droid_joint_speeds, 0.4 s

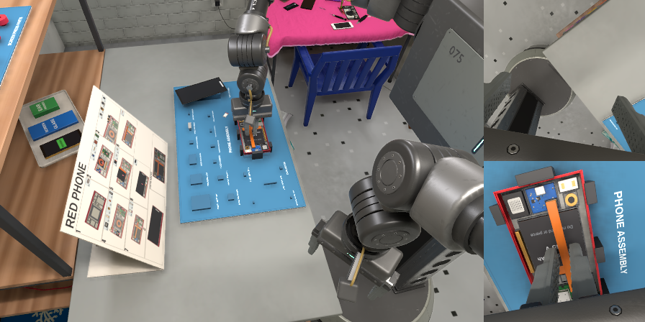R joints 93 47 -121 116 -63 -10 -110, 431 -329 49, 0 0 -100, 100 -8 0, 13. L joints 123 27 -117 133 -63 15 -132, 402 189 245, 0 0 -100, 59 -81 0, 110. Torso joints 759. Base. Camera 623 349 836, -14 -58 -80, -97 23 0

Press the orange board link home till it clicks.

[0.00, 0.01, 0.00, 0.00, 0.00, 0.00, -0.01, 1.00, 0.00, 0.00, 0.00, 0.00, 0.00, 0.00, 0.00, 0.00, 0.000, 0.000, 0.000, 0.000]
